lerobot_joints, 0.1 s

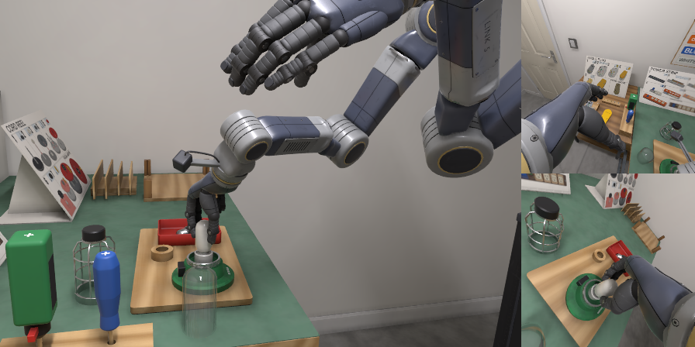R joints 21 35 -57 73 -8 -99 97, 532 -218 113, 0 0 -100, 37 -93 0, 27, tips 11 25 124, 24 66 126, 6 67 125, -10 43 56, -22 42 51. L joints -61 50 53 125 -35 -91 24, 500 106 423, 42 -47 -78, -80 -59 -7, 96, tips 15 12 123, 21 -106 124, 4 -106 125, -13 -107 122, -28 -104 102. Torso joints 778. Base. Camera 623 548 423, -25 -94 -23, -97 24 5
{"right_j1.pos": 21.0, "right_j2.pos": 34.9, "right_j3.pos": -56.7, "right_j4.pos": 72.7, "right_j5.pos": -8.2, "right_j6.pos": -98.9, "right_j7.pos": 96.6, "right_grip.pos": 29, "right_thumb_x.pos": 10.6, "right_thumb_y.pos": 24.5, "right_thumb_z.pos": 123.9, "right_index_x.pos": 24.4, "right_index_y.pos": 66.4, "right_index_z.pos": 125.8, "right_middle_x.pos": 6.3, "right_middle_y.pos": 67.4, "right_middle_z.pos": 125.0, "right_ring_x.pos": -10.0, "right_ring_y.pos": 42.6, "right_ring_z.pos": 56.0, "right_little_x.pos": -21.9, "right_little_y.pos": 41.8, "right_little_z.pos": 50.7, "left_j1.pos": -60.6, "left_j2.pos": 50.4, "left_j3.pos": 52.8, "left_j4.pos": 124.6, "left_j5.pos": -34.7, "left_j6.pos": -91.0, "left_j7.pos": 24.0, "left_grip.pos": 100, "left_thumb_x.pos": 15.0, "left_thumb_y.pos": 12.0, "left_thumb_z.pos": 123.1, "left_index_x.pos": 21.1, "left_index_y.pos": -105.6, "left_index_z.pos": 124.2, "left_middle_x.pos": 4.0, "left_middle_y.pos": -106.2, "left_middle_z.pos": 125.3, "left_ring_x.pos": -12.6, "left_ring_y.pos": -106.9, "left_ring_z.pos": 121.5, "left_little_x.pos": -28.2, "left_little_y.pos": -104.4, "left_little_z.pos": 102.2, "t1.pos": 778.4, "forward.pos": 0.0, "left.pos": 0.0, "turn_left.pos": 0.0}

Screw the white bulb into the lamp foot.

{"right_j1.pos": 20.9, "right_j2.pos": 34.9, "right_j3.pos": -56.6, "right_j4.pos": 72.5, "right_j5.pos": -8.1, "right_j6.pos": -98.9, "right_j7.pos": 96.9, "right_grip.pos": 34, "right_thumb_x.pos": 10.7, "right_thumb_y.pos": 21.1, "right_thumb_z.pos": 123.9, "right_index_x.pos": 24.3, "right_index_y.pos": 69.9, "right_index_z.pos": 125.8, "right_middle_x.pos": 6.3, "right_middle_y.pos": 70.9, "right_middle_z.pos": 124.9, "right_ring_x.pos": -10.4, "right_ring_y.pos": 42.1, "right_ring_z.pos": 56.6, "right_little_x.pos": -21.5, "right_little_y.pos": 41.9, "right_little_z.pos": 50.6, "left_j1.pos": -60.6, "left_j2.pos": 50.4, "left_j3.pos": 52.7, "left_j4.pos": 124.7, "left_j5.pos": -34.7, "left_j6.pos": -91.0, "left_j7.pos": 24.0, "left_grip.pos": 100, "left_thumb_x.pos": 15.0, "left_thumb_y.pos": 11.9, "left_thumb_z.pos": 123.1, "left_index_x.pos": 21.1, "left_index_y.pos": -105.6, "left_index_z.pos": 124.2, "left_middle_x.pos": 4.0, "left_middle_y.pos": -106.2, "left_middle_z.pos": 125.3, "left_ring_x.pos": -12.6, "left_ring_y.pos": -106.9, "left_ring_z.pos": 121.5, "left_little_x.pos": -28.2, "left_little_y.pos": -104.4, "left_little_z.pos": 102.2, "t1.pos": 778.3, "forward.pos": 0.0, "left.pos": 0.0, "turn_left.pos": 0.0}
